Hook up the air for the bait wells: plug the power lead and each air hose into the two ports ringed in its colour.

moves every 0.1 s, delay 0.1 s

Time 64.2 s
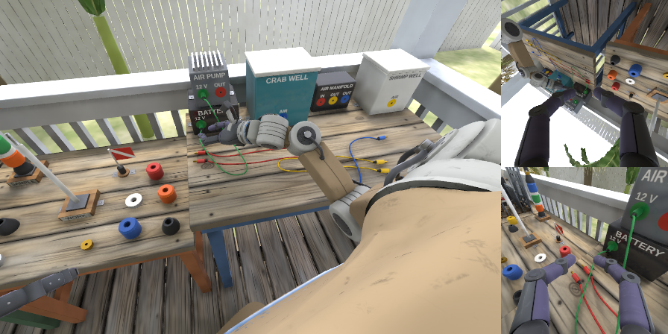C548 R468608379423541548553501585026t500478646i500522647e559603310 L435580271538563568419558492026t500522646i500479646e373544183 E458548

R509528501499482496500
R504529505498482496500
R500528506499484495500
R497522504499487496500
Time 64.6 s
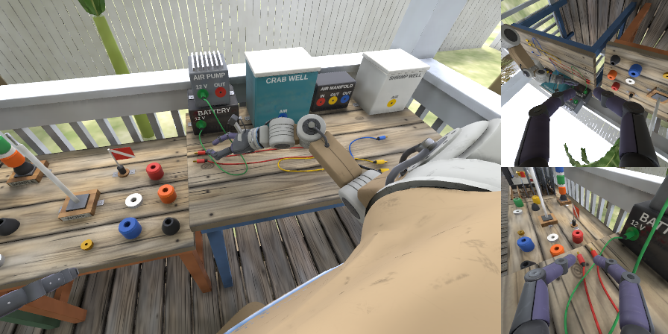C548 R471623378415548523526500597026t500478646i500522647e562596320 L435580271538563568419558492026t500522646i500479646e373544183 E458548

R496515501500491497500
R498507499
R500501499500499499500
hold
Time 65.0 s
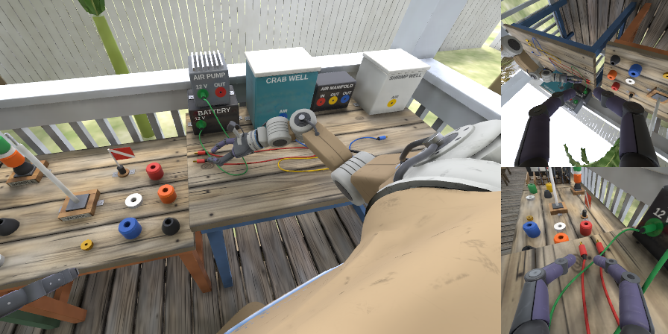C548 R470629379415551514516499599026t500478646i500522647e560593324 L435581271538563568419558492026t500522646i500479646e373544183 E458548

hold
hold
hold
R499498498
hold
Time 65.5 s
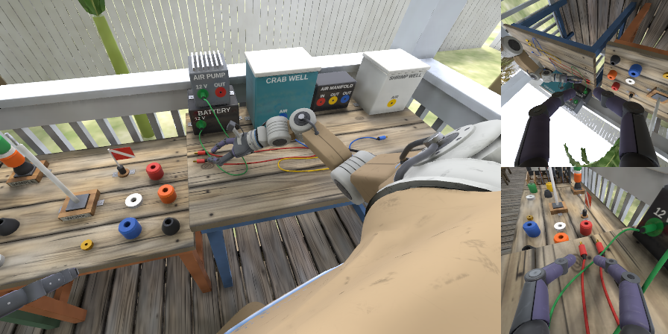C548 R470629379415551514516500599026t500478646i500522647e559593325 L435580271538563568419558492026t500522646i500479646e373544183 E458548

hold
R500499499
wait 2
R493503500500499500500
R486509502
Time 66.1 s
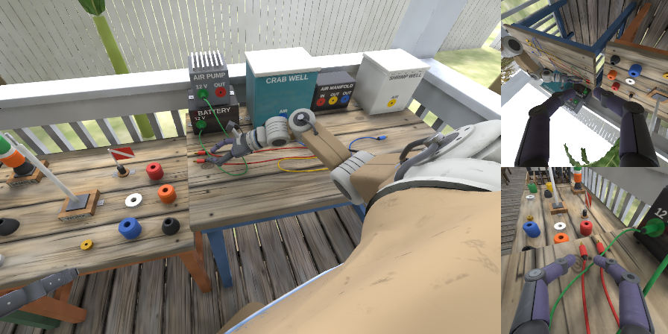C548 R469629379415551514516500599026t500478646i500522647e559593325 L435580271538563568419558492026t500522646i500479646e373544183 E458548

R483513502500499500500
R485513501500499500500t500504501i500495500
R491510500500499500500
R496507499t500505500i500494500
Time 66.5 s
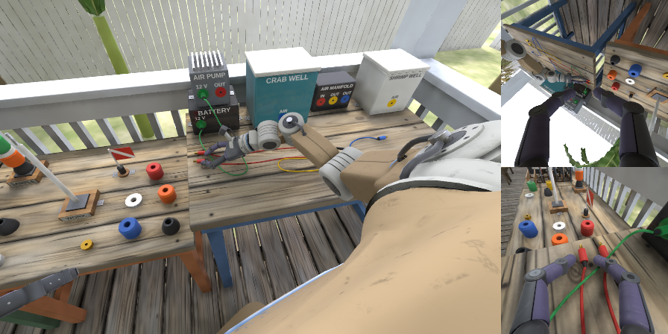C548 R463634380415551512514500599025t500479646i500521647e552592327 L435581271538563568419558492026t500522646i500479646e373544183 E458548

R499503498t500506500i500494500
R500500498t500506500i500494500
Rt500506500i500494500
Rt500507497i500490496
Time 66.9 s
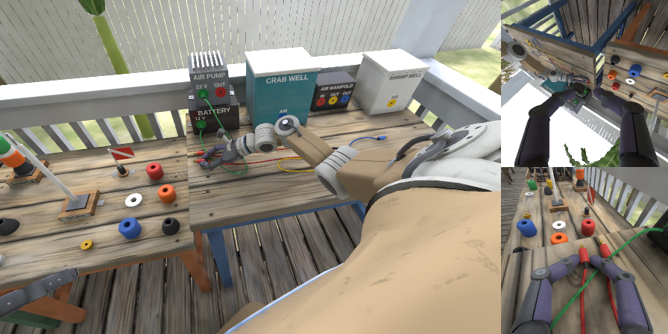C548 R461636380414551511513500599013t500485647i500515647e551591327 L435580271538563568419558492026t500522646i500479646e373544183 E458548

Rt500521489i500470484
Rt500533480i500456469
Rt500535477i500453463
Ri500453464
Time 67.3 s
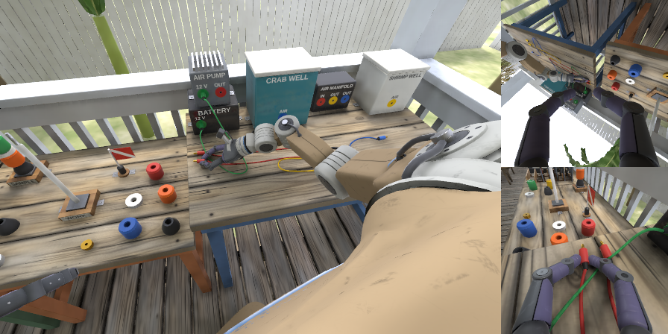C548 R461636380414551511513500599008t500488646i500512646e550591327 L435581271538563568419558492026t500522646i500479646e373544183 E458548

R501498499
R501491499500502500500
R501483497501504500500t500532480i500455467
R503476489502507499500t500527485i500461475
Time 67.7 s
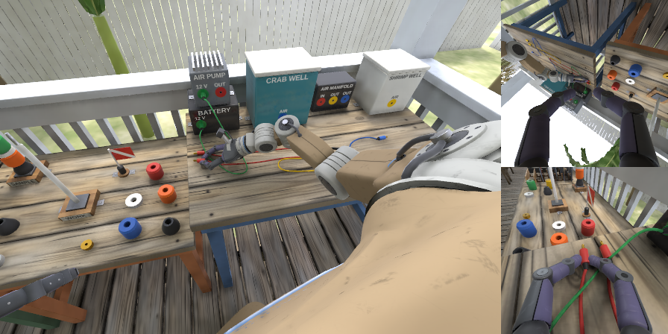C548 R461635380415551512514500599007t500489645i500512646e551592327 L435581271538563568419558492026t500522646i500479646e373544183 E458548

R506473479502509498500t500521490i500469483
R512477467503510498500t500519492i500472486
R519483458503511498500t500522489i500467482
R528484463503511499500t500526486i500463478
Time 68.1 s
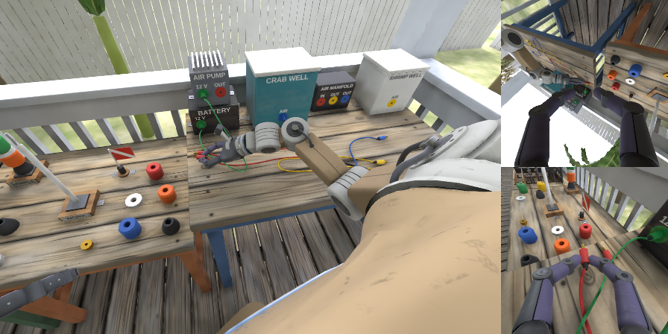C548 R464626372419553525527496596008t500488646i500513647e559600316 L435580271538563568419558492026t500522646i500479646e373544183 E458548

R536483471503511499500t500529483i500459473
R543481480502511498500t500532480i500456469
R547482487502511498500t500534477i500453464
R547486498503510498500
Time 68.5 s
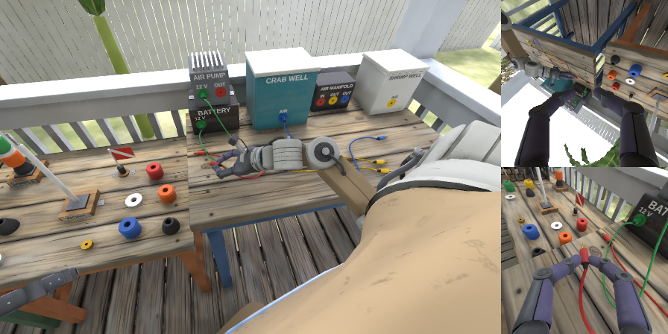C548 R479619360426554540543491590007t500488646i500512647e573604302 L435580271538563568419558492026t500522646i500479646e373544183 E458548

R545491510503510498500
R544496522503511498500
R542501530503511497500
R541503534503511497500
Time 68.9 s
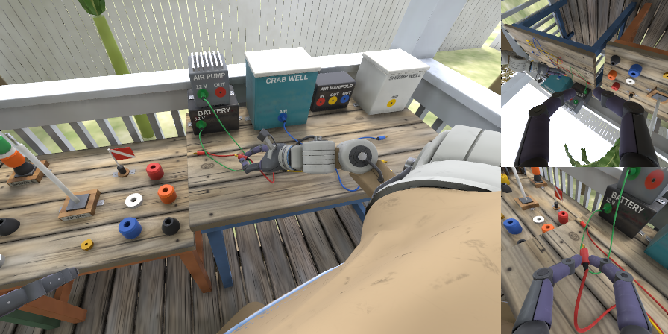C548 R499615363435554554556487582007t500489645i500513646e585600295 L435580271538563568419558492026t500522646i500479646e373544183 E458548

R540503534503511498500
R540503534503512498500t500531481i500456469
R541504534503512497500t500533478i500453464
R540504533503511497500
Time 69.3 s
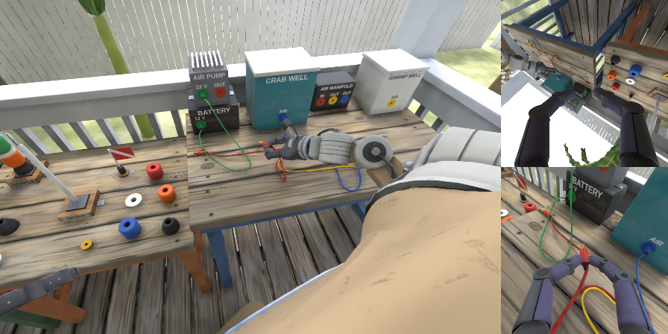C548 R517617379447554566568481571007t500489645i500513646e589598293 L435581271538563568419558492026t500522646i500479646e373544183 E458548

R540503534503511498500t500531480i500455467
R541502535503512498500t500529483i500458472
R539502533503512497500i500458471e500497508
R539503533503512497500t500532479i500454466
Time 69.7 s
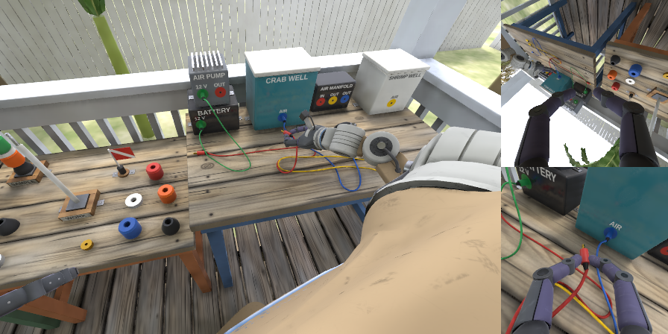C548 R535619395460552575578476558007t500489645i500513647e590598294 L435580271538563568419558492026t500522646i500479646e373544183 E458548

R540503534503512498500t500533478i500453464
R540503534503511498500
R540503535503511497500
R540502535503512497500
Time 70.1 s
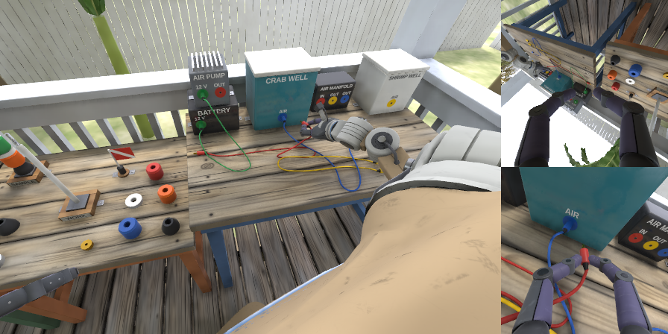C548 R555622412477550583586471541007t500489645i500513646e589596301 L435581271538563568419558492026t500522646i500479646e373544183 E458548

R539502534503512497500e496493521
R537502534503512497500e495491524
R533503534503512498500
R521504534503511498500
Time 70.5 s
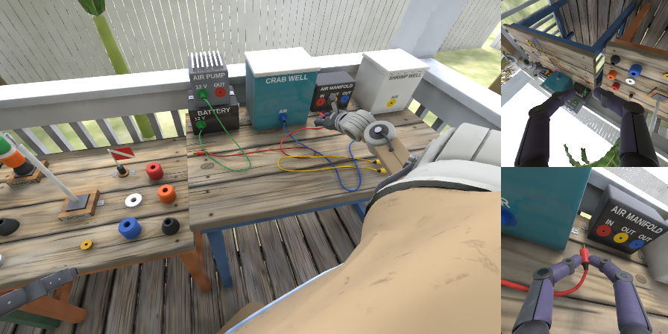C548 R571623425492548587591467527007t500489645i500513646e587593308 L435581271538563568419558492026t500522646i500479646e373544183 E458548

R508504533503510497500
R500503525502508498500
R497500516501506498500
R497499507501504499500
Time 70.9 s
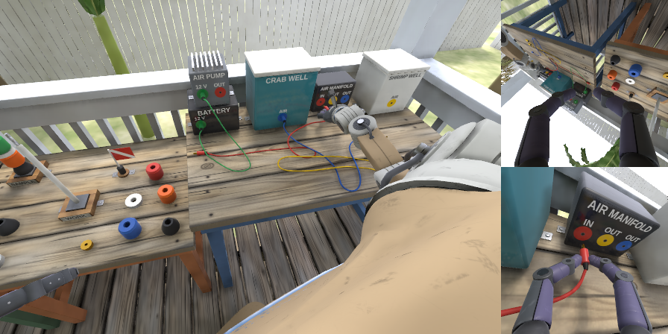C548 R577626439506545589592464512007t500489645i500513646e579591319 L435581271538563568419558492026t500522646i500479646e373544183 E458548

R498498501t500531480i500455467
Rt500526485i500461475
Rt500521490i500468483
Rt500517492i500474487
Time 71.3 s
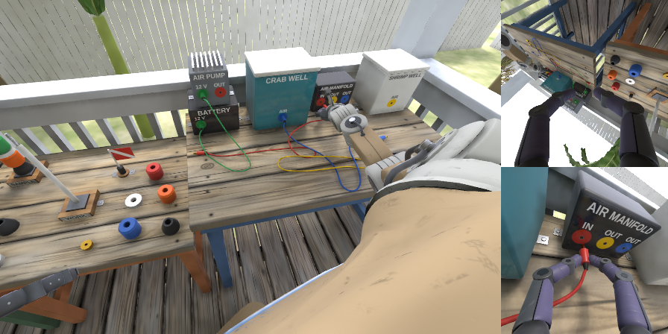C548 R577626441509544589592463509007t500489645i500513647e576590322 L435581271538563568419558492026t500522646i500479646e373544183 E458548

hold
R499497500500499500500t500522488i500468482
R498497503499498500500t500523488i500467481
R498497506499497500500
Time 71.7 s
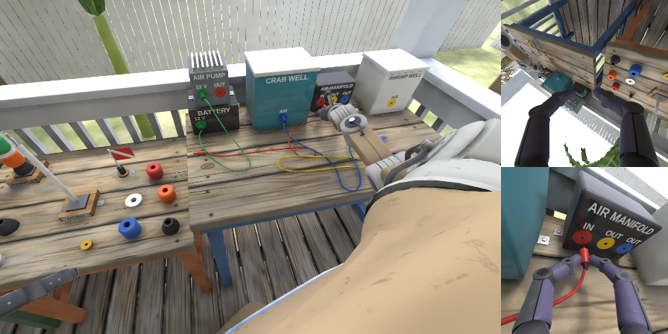C548 R577626442509544589592463509008t500488646i500513647e576590322 L435581271538563568419558492026t500522646i500479646e373544183 E458548

R498498507
R497498507500498499500
R496497507
R497497506500500500500
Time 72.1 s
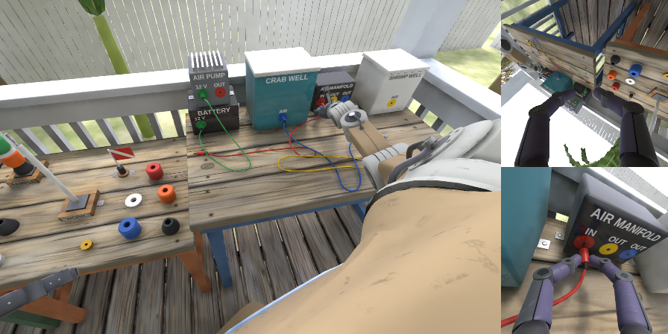C548 R575626445506545589592462513008t500488646i500513647e574587326 L435581271538563568419558492026t500522646i500479646e373544183 E458548

R496497507t500527484i500461475
R496497506t500515493i500478490
R498498501t500500501i500500501
Rt500498500i500502500
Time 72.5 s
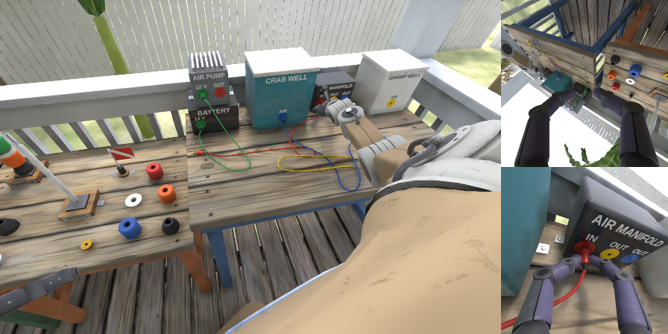C548 R575626448506545589592462513007t500488646i500513646e572585329 L435581271538563568419558492026t500522646i500479646e373544184 E458548

R499498500t500496500i500503500
R501498496499498500500t500495499i500503499
R503499491498495500500
R505499488498495500500t500498500
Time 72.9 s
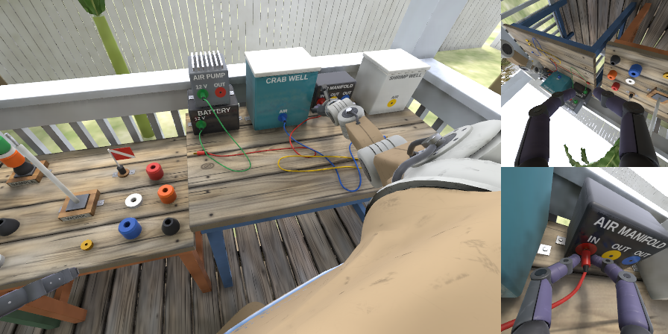C548 R574626447505546589592462514016t500484646i500517647e573585328 L435581271538563568419558492026t500522646i500479646e373544183 E458548

R505500487499497500500
R503499490
R501498495
hold
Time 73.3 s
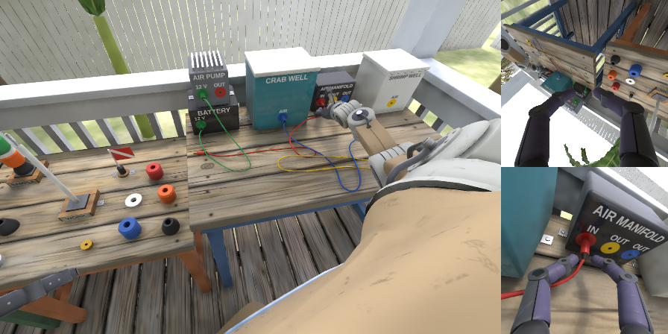C548 R576627443501547588591463519019t500482646i500518647e577587325 L435581271538563568419558492026t500522646i500479646e373544183 E458548

Rt500499500
Rt500505500i500495500
hold
Rt500505500i500495500
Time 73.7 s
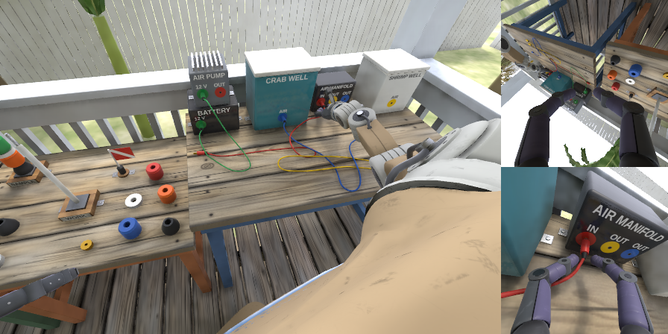C548 R576627443501548588591463519015t500484646i500516647e578587324 L435581271538563568419558492026t500522646i500479646e373544183 E458548

Rt500504500i500495500
Rt500505498i500493497
Rt500519490i500473485
Rt500507497i500489496
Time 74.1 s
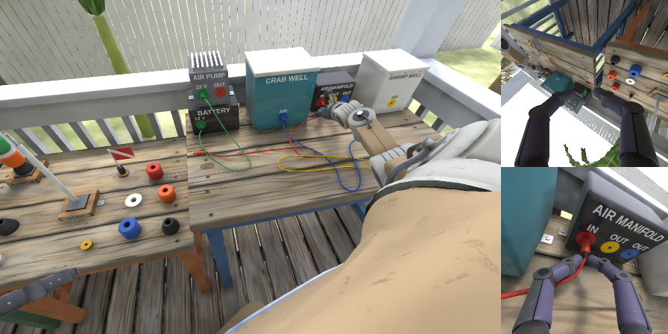C548 R576627443501547588591463519004t500489645i500510646e578587324 L435581271538563568419558492026t500522646i500479646e373544183 E458548

Rt500516492i500476487
Rt500527483i500461472
Rt500532478i500456464
R499498500t500530479i500456465
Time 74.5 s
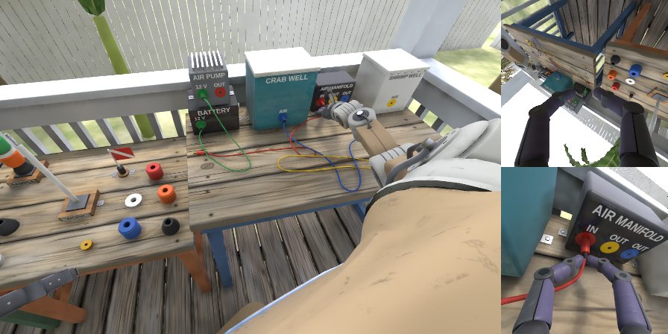C548 R576627443501547588591463519001t500492644i500509645e577587324 L435581271538563568419558492026t500522646i500479646e373544183 E458548

R499498503t500529481i500457467
R496497509
R492496517
R490495519
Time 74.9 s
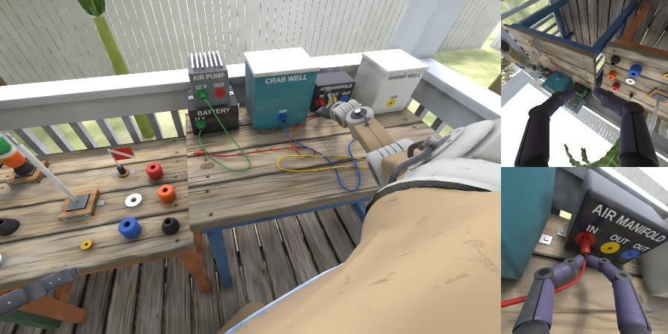C548 R576627446501548588591463519000t500493644i500510645e576586327 L434580271538563568419558492026t500522646i500479646e372544184 E458548

R492494514t500529480i500456465
Rt500529479i500455464
Rt500533475i500452458
Rt500535472i500451455
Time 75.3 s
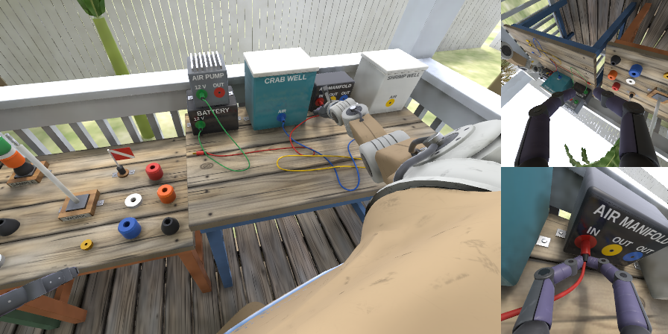C548 R575628448502549587591463518000t500494642i500507642e572583331 L434580272538563568419558492026t500522646i500479646e372544184 E458548

R494492506502498500500t500531477i500455462
R498495501501499500500t500514491i500473484
R500496499500499500500t500492502i500502501
R499496498500499500500t500484504i500515504
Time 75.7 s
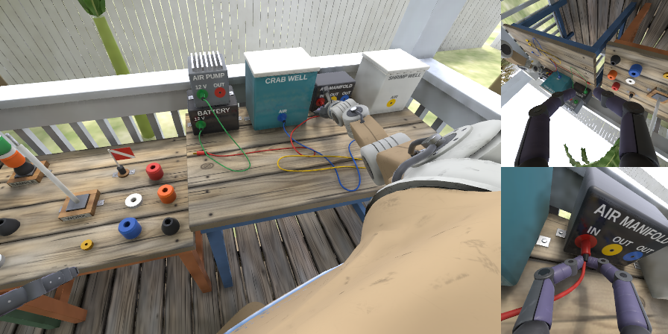C548 R576628447503549587591462518000t500494642i500507642e573584330 L434581271538563568419558492026t500522646i500479646e372544184 E458548

R499495495500498501500t500483504i500518505
R500491489500496501500i500517504
R500488479499494501500t500497500i500508501e524505482
R496484470498491502500i500501500
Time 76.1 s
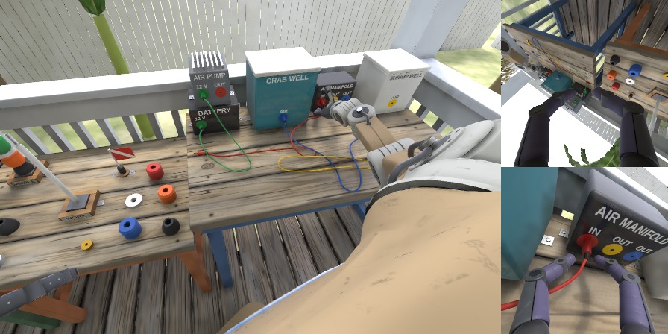C548 R576627443499550587590463522031t500476646i500524647e577585326 L435581271538563568419558492026t500522646i500479646e373544183 E458548

R487485466498489503500i500497500
R474488465498488503500i500497500
R464490467497488503500
R459492469497488503500
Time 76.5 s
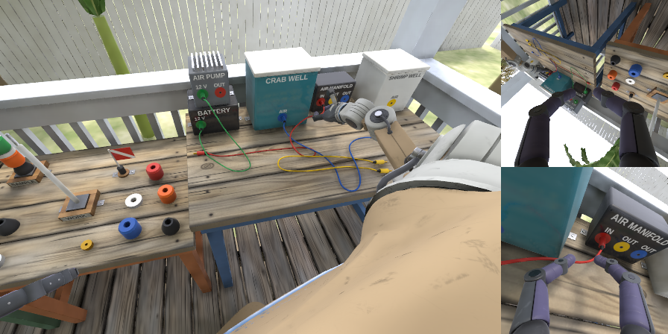C548 R567622429484552584587468537028t500478646i500522647e586589316 L434581271538563568419558492026t500522646i500479646e373544183 E458548

R457493470497488503500
R457493469497488504500e501505492
R457493469497488504500e501504494
R456494469497488503500e498504496
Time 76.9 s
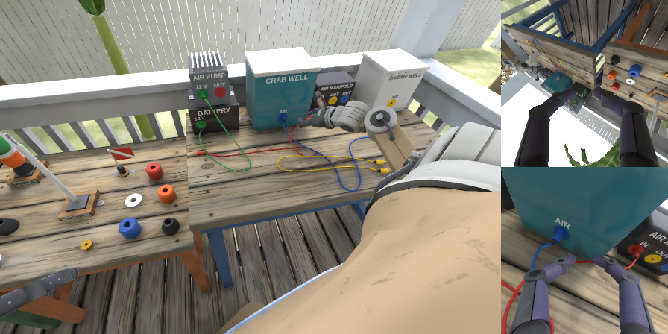C548 R548619416468555577581473553027t500478646i500522647e588592310 L435581271538563568419558492026t500522646i500479646e373544183 E458548

R456493470497488503500
R456492470497487504500
R456493470498487504500
R455493469498487503500
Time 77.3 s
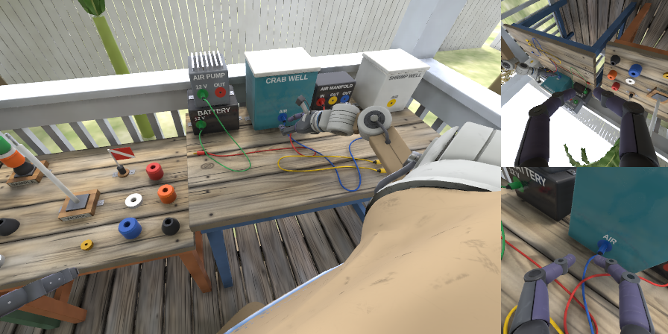C548 R529617404452556568571479567027t500478646i500522647e586594308 L435581271538563568419558492026t500522646i500479646e373544183 E458548

R456493469497488503500
R457493470497488504500
R456493469497488504500
R456493470497488503500
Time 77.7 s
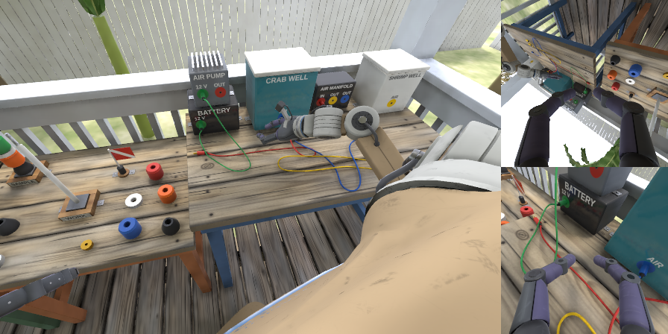C548 R510615391439555556559485579027t500478646i500522647e582596309 L435581271538563568419558492026t500522646i500479646e373544183 E458548

R456493470497488503500
R456493470497488503500
R457495476497488503500
R458499486497488503500
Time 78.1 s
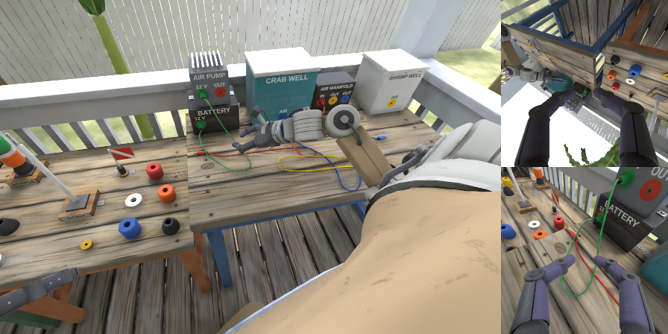C548 R490612378428555542545490589027t500478646i500522647e576597313 L435581271538563568419558492026t500522646i500479646e373544183 E458548

R458505500497488504500
R458510514498488504500
R460515522498488503500
R464518524498489503500
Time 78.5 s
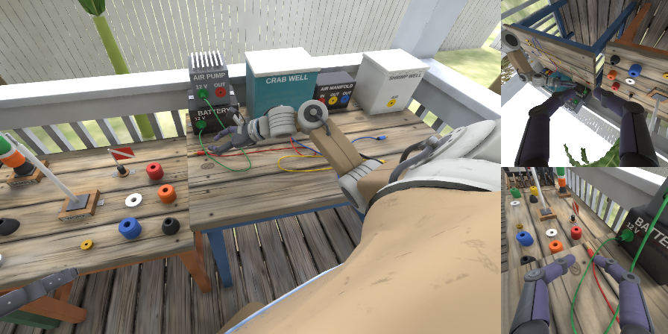C548 R471616380419553526529496596027t500478646i500522647e563596321 L435581271538563568419558492026t500522646i500479646e373544183 E458548

R472517520498491503500
R482514515499493502500
R492509509499496501500
R498503503500499500500
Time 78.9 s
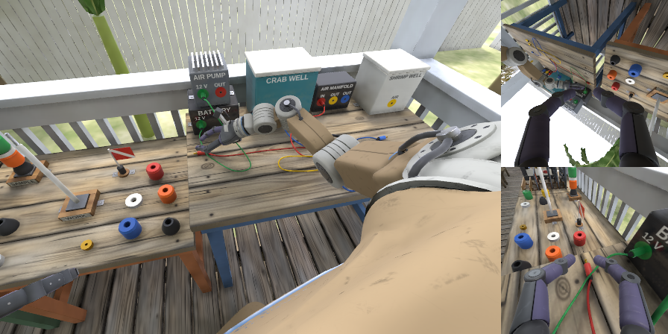C548 R460623387415550514516500599027t500478646i500522647e549587331 L435581271538563568419558492026t500522646i500479646e373544183 E458548

hold
hold
hold
R495505502500499500500
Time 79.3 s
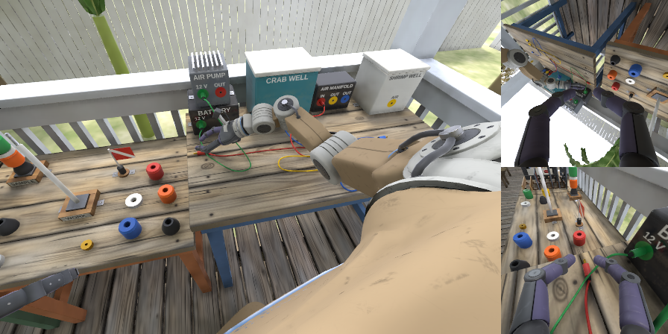C548 R459624388415550514515500599027t500478646i500522647e548586333 L435581271538563568419558492026t500522646i500479646e373544183 E458548

R490512504500497500500
R491518503
R496521502
R504518500
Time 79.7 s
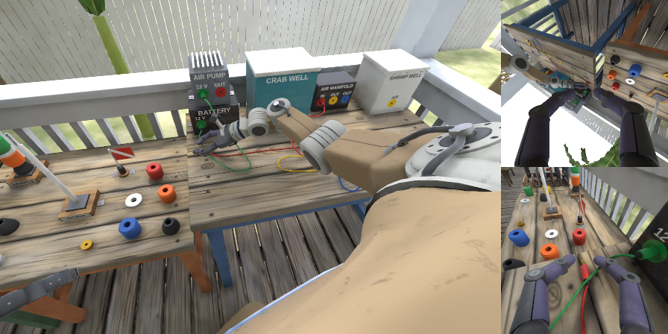C548 R456631390414550511513500599027t500478646i500522647e542581335 L435581271538563568419558492026t500522646i500479646e373544183 E458548

R509513499t500504500i500494499
R510508498
R508504498t500504500
R505501498t500504500i500495500
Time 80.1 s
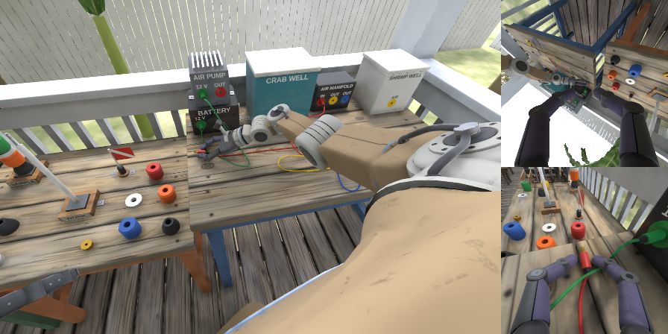C548 R459636390414550511513500599021t500481646i500519647e539578337 L435581271538563568419558492026t500522646i500479646e373544183 E458548

Rt500504500i500495500
Rt500505500i500495500
Rt500505500i500494499
Rt500505500i500493499
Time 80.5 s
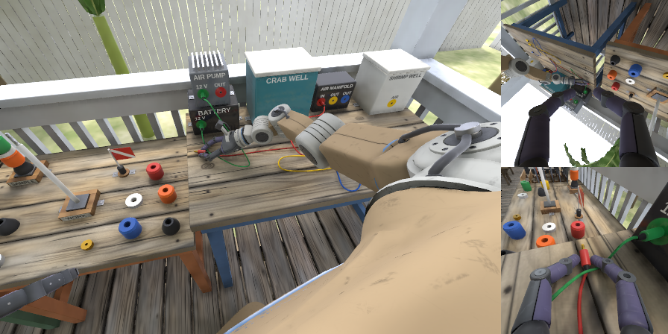C548 R459636391414550511513500599014t500485646i500516647e539578337 L435581271538563568419558492026t500522646i500479646e373544183 E458548

Rt500501500i500498499
Rt500514494i500479491
Rt500526485i500461476
Rt500534478i500452464
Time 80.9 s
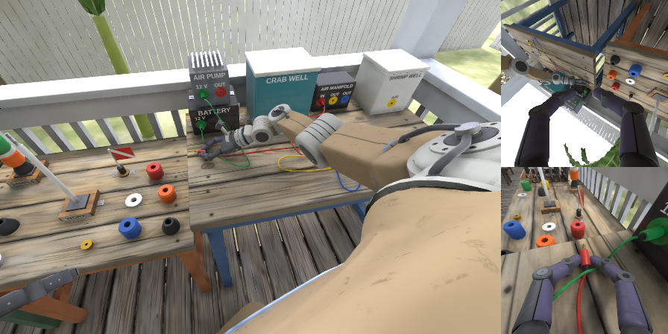C548 R459636391414550511513500599009t500488646i500514647e539578337 L435581271538563568419558492026t500522646i500479646e373544183 E458548

hold
hold
R501498497
hold
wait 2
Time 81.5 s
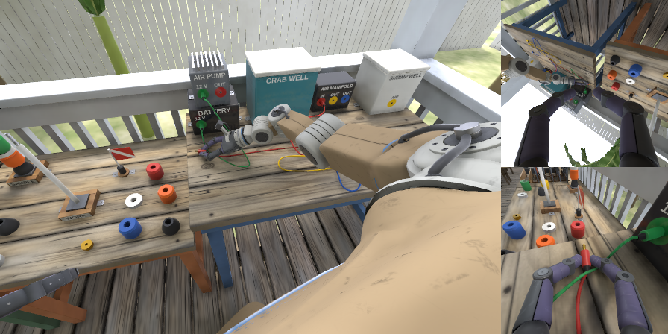C548 R459637391414550511513500599007t500490645i500514646e539578337 L435581271538563568419558492026t500522646i500479646e373544183 E458548

R500491497499502500500
R500484497499505501500
R501478491499509503500t500530481i500455468
R502476484498511503500t500524486i500461476
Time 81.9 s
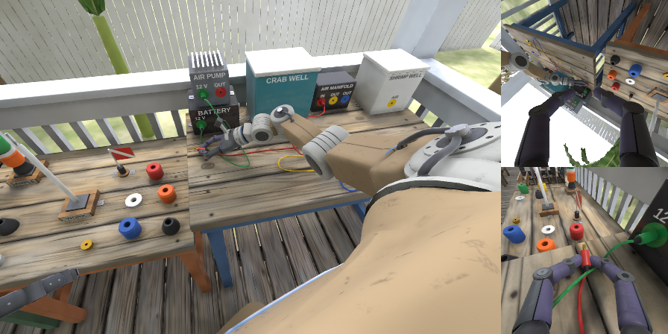C548 R459633390415550515518501598007t500490645i500514646e543583334 L435581271538563568419558492026t500522646i500479646e373544183 E458548

R503480471497512503500t500519490i500469483
R503486457497514504500t500521489i500467481e514540448
R506489452497514504500t500524487i500462477e512536441
R510489451497514504500t500527484i500458472e512529441
